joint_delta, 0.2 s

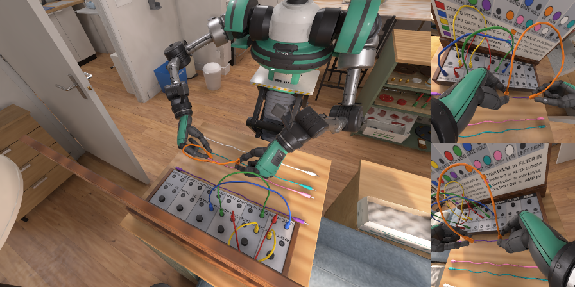R joints 58 53 -59 100 75 -47 76, 552 -103 157, -4 81 -59, 93 -19 -32, 0, tips 13 37 125, 16 58 126, 6 44 66, -10 41 59, -22 40 54. L joints 33 12 -20 99 40 -77 65, 553 13 162, -5 -81 -58, -93 -17 31, 0, tips 13 -36 125, 16 -57 126, 7 -45 66, -10 -42 59, -22 -41 54. Torso joints 336. Base. Camera 877 145 635, -57 -37 -73, -46 88 -8

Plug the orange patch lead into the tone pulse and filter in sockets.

R523451501414537496368500t500507498i501493498m500500500r500500500l500500500 L542504489439533522410500t501493498i501507498m500500500l500500499 B500500500
